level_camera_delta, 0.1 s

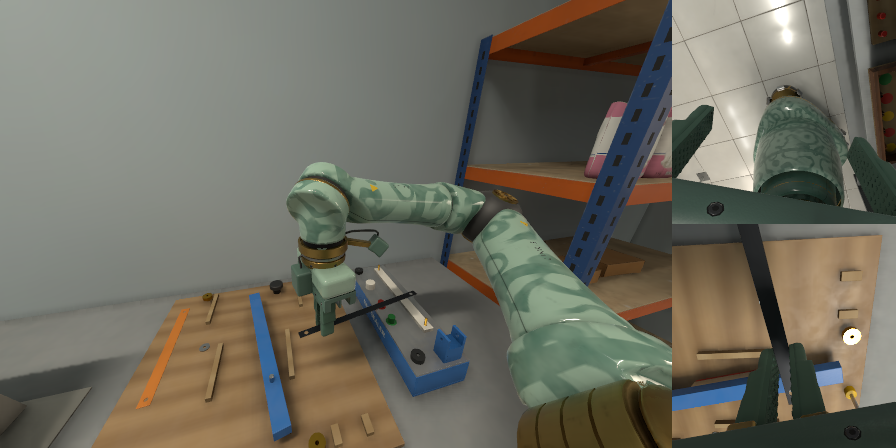R -19 279 288, 0 100 1, 44 1 -90, 11. L -369 361 -222, 6 100 -5, 25 3 97, 110. Base. Head -46 20. Camera 424, 0 35 94, 100 0 0

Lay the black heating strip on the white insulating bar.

R514500521500518500496 L500500500500500500500 B500500500
